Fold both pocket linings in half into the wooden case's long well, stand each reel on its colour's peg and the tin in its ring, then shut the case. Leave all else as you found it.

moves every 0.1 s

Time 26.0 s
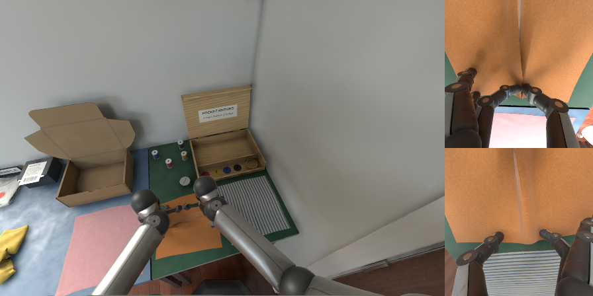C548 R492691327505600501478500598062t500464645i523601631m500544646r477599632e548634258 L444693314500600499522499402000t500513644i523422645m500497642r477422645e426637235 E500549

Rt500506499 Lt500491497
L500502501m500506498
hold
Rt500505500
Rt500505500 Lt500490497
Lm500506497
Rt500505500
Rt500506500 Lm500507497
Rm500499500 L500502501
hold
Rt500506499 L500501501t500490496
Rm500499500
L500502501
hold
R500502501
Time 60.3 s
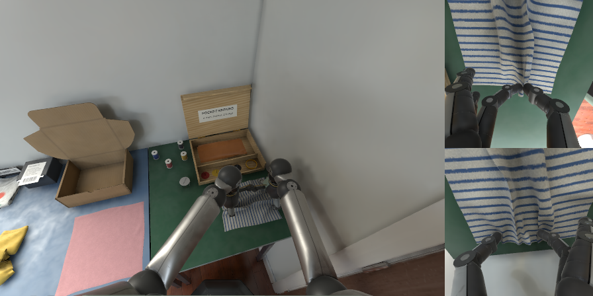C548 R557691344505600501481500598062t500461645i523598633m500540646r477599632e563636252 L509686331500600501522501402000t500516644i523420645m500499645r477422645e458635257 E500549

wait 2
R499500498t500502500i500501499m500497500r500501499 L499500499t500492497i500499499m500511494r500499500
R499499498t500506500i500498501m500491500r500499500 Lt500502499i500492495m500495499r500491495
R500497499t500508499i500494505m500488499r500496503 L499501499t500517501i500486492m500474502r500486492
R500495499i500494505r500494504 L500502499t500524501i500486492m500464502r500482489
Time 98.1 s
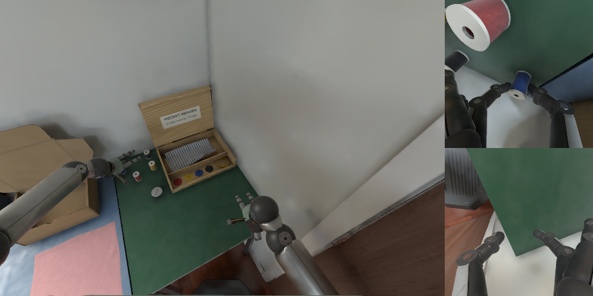C548 R530679314498598521476479595050t500465645i523603629m500533646r477602629e576636224 L379689383483582555429528436025t500523644i523400631m500481646r477402634e382602271 E500549

Lt500473488i500506505m500539478r500504503
Lt500476490i500506505m500535482r500505504
L501498499t500478491i500506505m500532484r500506504
L501492499t500479492i500507505m500530486r500506504
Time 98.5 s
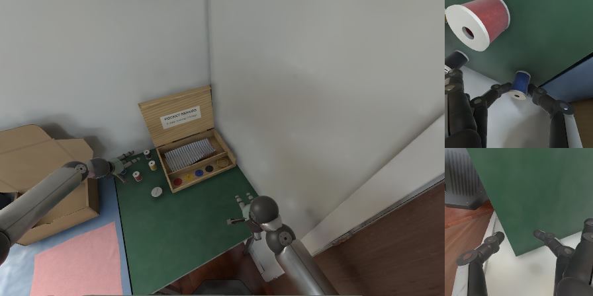C548 R530679314498598521476479595050t500465645i523603629m500533646r477602629e576636224 L379689382483582555428528436023t500522644i523406637m500481645r477409638e382602271 E500549

L501485499t500480493i500507504m500529487
L501475499t500481493i500506504m500527488r500505503
L505468499t500482493i500507504r500505503
L513467499i500507504m500525489r500505503
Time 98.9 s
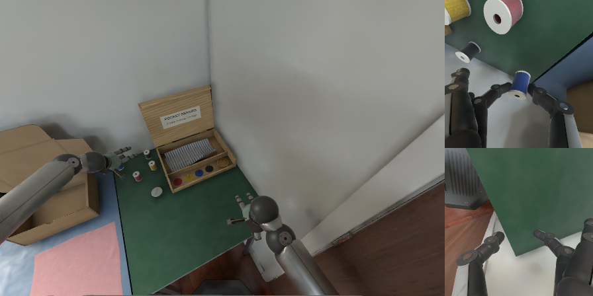C548 R530679314498598521476479595050t500465645i523603629m500533646r477602629e576636224 L381678382483582555429528436023t500522644i523415642m500481645r477414642e378598269 E500549

L523473498t500483494i500505502m500524490r500504502e496493501
L532479498i500504502e500498504
L540484499i500503501r500502501e505504506
L544489498t500484494i500504502m500523491r500502501e509508507
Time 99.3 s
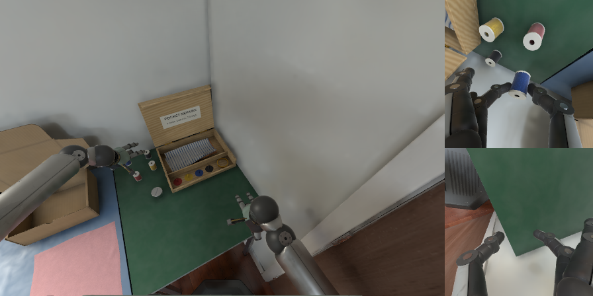C548 R530679314498598521476479595050t500465645i523603629m500533646r477602629e576636224 L395669382483582555429529436024t500522644i523420644m500481645r477418643e378597270 E500549

L546488498
L547491498
L549494498
L553497497m500522491r500502501
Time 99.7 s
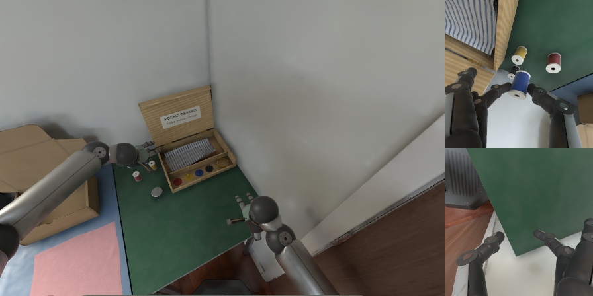C548 R530679314498598521476479595050t500465645i523603629m500533646r477602629e576636224 L416667381483582555429528436024t500522644i523422645m500481646r477419644e384602274 E500549

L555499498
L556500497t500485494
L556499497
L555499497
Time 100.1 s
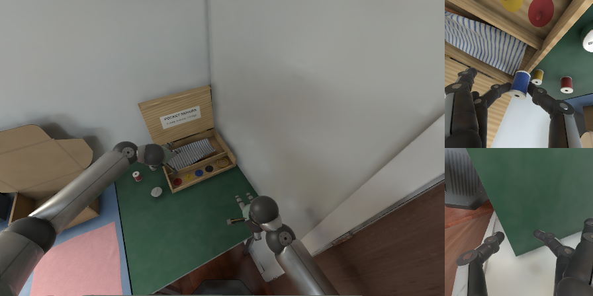C548 R530679314498598521476479595050t500465645i523603629m500533646r477602629e576636224 L440667380483582555429528436024t500522644i523423645m500481646r477420645e395610280 E500549

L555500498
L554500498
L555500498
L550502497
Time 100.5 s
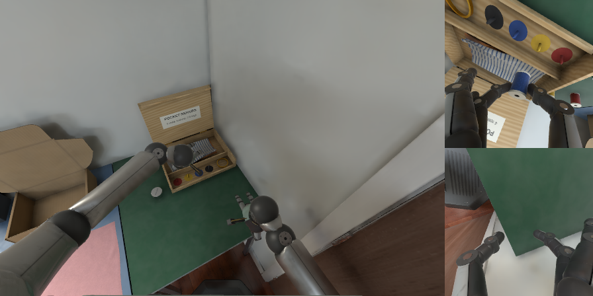C548 R530679314498598521476479595050t500465645i523603629m500533646r477602629e576636224 L463668379483582555428528436024t500522644i523423645m500481646r477420645e410615286 E500549

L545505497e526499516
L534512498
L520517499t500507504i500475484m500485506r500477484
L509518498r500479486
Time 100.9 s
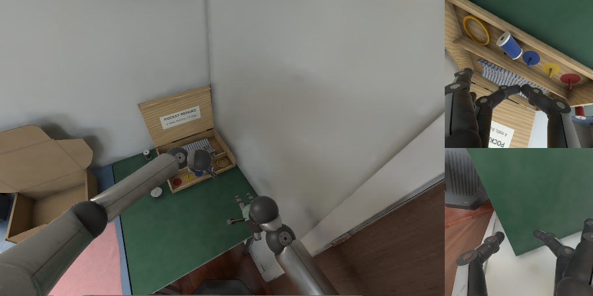C548 R530679314498598521476479595050t500465645i523603629m500533646r477602629e576636224 L476674378483582555428528436005t500514642i523410639m500492643r477410639e418614291 E500549

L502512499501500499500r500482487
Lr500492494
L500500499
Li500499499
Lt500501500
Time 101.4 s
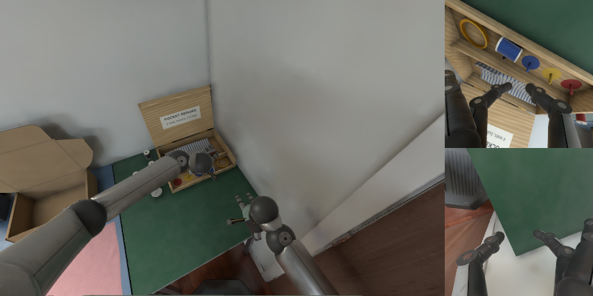C548 R530679314498598521476479595050t500465645i523603629m500533646r477602629e576636224 L476676378483582555429529436022t500520645i523398630m500481646r477397629e418613292 E500549

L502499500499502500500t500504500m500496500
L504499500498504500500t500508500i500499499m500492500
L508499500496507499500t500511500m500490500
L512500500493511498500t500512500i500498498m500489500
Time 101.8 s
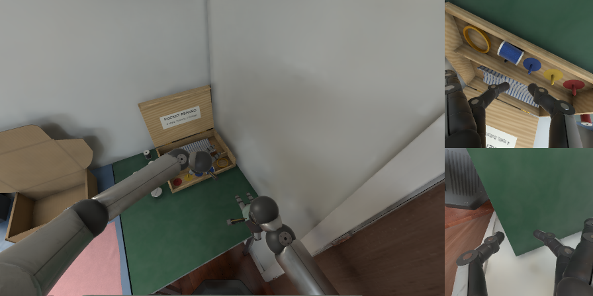C548 R530679314498598521476479595050t500465645i523603629m500533646r477602629e576636224 L478676379487584553425527440035t500527645i523399631m500474646r477397629e420614292 E500549

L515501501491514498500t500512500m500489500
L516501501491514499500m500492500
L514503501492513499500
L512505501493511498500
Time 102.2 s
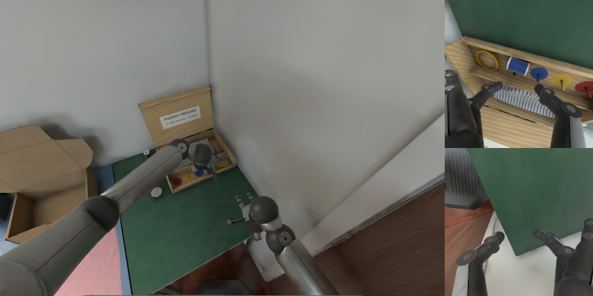C548 R530679314498598521476479595050t500465645i523603629m500533646r477602629e576636224 L485678379499590543414522453056t500537645i523399631m500464646r477397629e426614295 E500549

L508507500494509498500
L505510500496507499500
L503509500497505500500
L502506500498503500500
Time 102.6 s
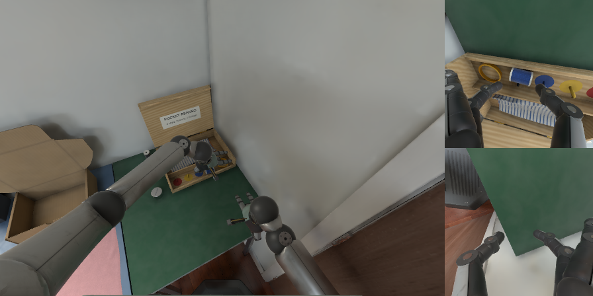C548 R530679314498598521476479595050t500465645i523603629m500533646r477602629e576636224 L488682379505593536410520462057t500538645i523399631m500464646r477397629e429612297 E500549

hold
L500501499
hold
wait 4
L499499498
